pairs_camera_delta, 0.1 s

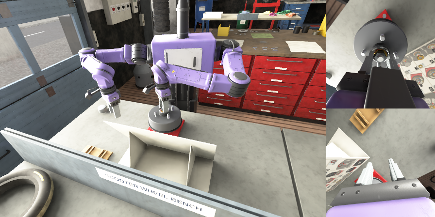R -240 21 848, 7 80 59, -63 -42 65, 46. L 5 -6 900, 7 81 58, 35 53 -77, 41. Base. Camera 672, -7 -81 -59

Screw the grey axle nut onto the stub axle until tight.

R: position x=+0 y=+0 z=+0 rotation rx=-0.1 ry=+0.0 rz=+0.0 | L: position x=+0 y=+0 z=+0 rotation rx=-2.5 ry=-30.4 rz=-21.9
